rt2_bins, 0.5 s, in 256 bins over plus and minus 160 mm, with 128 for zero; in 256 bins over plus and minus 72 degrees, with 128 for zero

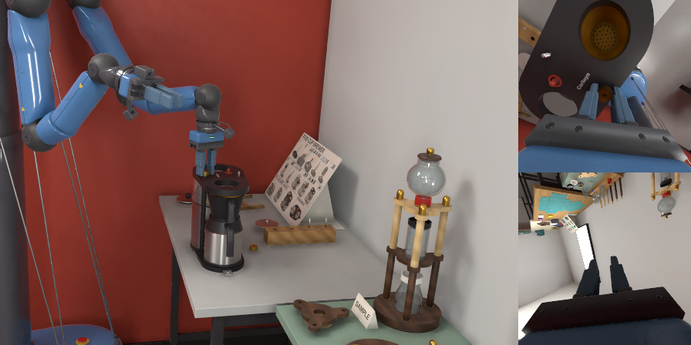R 509 -464 546, 85 -49 -21, 50 87 0, 23. L 542 -79 274, 0 0 -100, -73 -68 0, 26. Base. Camera 757 -1817 781, -3 96 -28, 100 5 7

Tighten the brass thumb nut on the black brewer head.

0 128 128 128 128 128 128 192 128 128 128 128 128 45 201 128 128 128
